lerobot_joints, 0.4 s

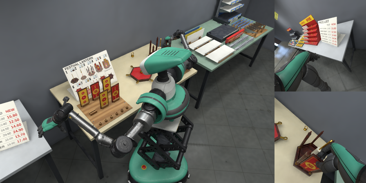R joints 140 119 -100 68 83 -73 -33, 248 -789 181, 5 -2 -100, 94 -35 6, 2, tips 16 37 124, 24 54 125, 6 54 125, -10 43 56, -22 42 51. L joints 95 87 -61 91 72 -82 28, 494 553 330, 1 0 -100, -89 -45 -1, 96, tips 15 12 123, 21 -106 124, 4 -106 125, -13 -107 122, -28 -104 102. Torso joints 220. Base. Camera -183 1017 1323, 27 -67 -69, -92 -40 3
{"right_j1.pos": 139.9, "right_j2.pos": 119.4, "right_j3.pos": -99.6, "right_j4.pos": 68.3, "right_j5.pos": 82.7, "right_j6.pos": -72.6, "right_j7.pos": -33.4, "right_grip.pos": 2, "right_thumb_x.pos": 15.8, "right_thumb_y.pos": 37.4, "right_thumb_z.pos": 124.2, "right_index_x.pos": 23.9, "right_index_y.pos": 54.5, "right_index_z.pos": 125.1, "right_middle_x.pos": 6.3, "right_middle_y.pos": 53.6, "right_middle_z.pos": 124.6, "right_ring_x.pos": -10.2, "right_ring_y.pos": 43.2, "right_ring_z.pos": 55.6, "right_little_x.pos": -21.9, "right_little_y.pos": 41.5, "right_little_z.pos": 50.6, "left_j1.pos": 95.4, "left_j2.pos": 87.2, "left_j3.pos": -60.9, "left_j4.pos": 91.3, "left_j5.pos": 72.3, "left_j6.pos": -82.5, "left_j7.pos": 27.7, "left_grip.pos": 100, "left_thumb_x.pos": 15.1, "left_thumb_y.pos": 12.0, "left_thumb_z.pos": 123.1, "left_index_x.pos": 21.1, "left_index_y.pos": -105.7, "left_index_z.pos": 124.2, "left_middle_x.pos": 4.0, "left_middle_y.pos": -106.3, "left_middle_z.pos": 125.3, "left_ring_x.pos": -12.5, "left_ring_y.pos": -106.9, "left_ring_z.pos": 121.6, "left_little_x.pos": -28.1, "left_little_y.pos": -104.4, "left_little_z.pos": 102.2, "t1.pos": 220.0, "forward.pos": 0.0, "left.pos": 0.0, "turn_left.pos": 0.0}

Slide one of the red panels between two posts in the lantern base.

{"right_j1.pos": 140.1, "right_j2.pos": 119.7, "right_j3.pos": -100.7, "right_j4.pos": 68.2, "right_j5.pos": 83.0, "right_j6.pos": -71.6, "right_j7.pos": -33.7, "right_grip.pos": 0, "right_thumb_x.pos": 16.1, "right_thumb_y.pos": 46.8, "right_thumb_z.pos": 120.9, "right_index_x.pos": 22.9, "right_index_y.pos": 50.6, "right_index_z.pos": 123.7, "right_middle_x.pos": 5.8, "right_middle_y.pos": 48.3, "right_middle_z.pos": 122.2, "right_ring_x.pos": -10.4, "right_ring_y.pos": 43.5, "right_ring_z.pos": 55.5, "right_little_x.pos": -21.5, "right_little_y.pos": 41.5, "right_little_z.pos": 50.6, "left_j1.pos": 95.4, "left_j2.pos": 87.3, "left_j3.pos": -60.9, "left_j4.pos": 91.3, "left_j5.pos": 72.3, "left_j6.pos": -82.4, "left_j7.pos": 27.7, "left_grip.pos": 100, "left_thumb_x.pos": 15.1, "left_thumb_y.pos": 12.0, "left_thumb_z.pos": 123.1, "left_index_x.pos": 21.1, "left_index_y.pos": -105.7, "left_index_z.pos": 124.2, "left_middle_x.pos": 4.0, "left_middle_y.pos": -106.3, "left_middle_z.pos": 125.3, "left_ring_x.pos": -12.5, "left_ring_y.pos": -106.9, "left_ring_z.pos": 121.6, "left_little_x.pos": -28.1, "left_little_y.pos": -104.4, "left_little_z.pos": 102.2, "t1.pos": 220.0, "forward.pos": 0.0, "left.pos": -0.1, "turn_left.pos": 0.0}
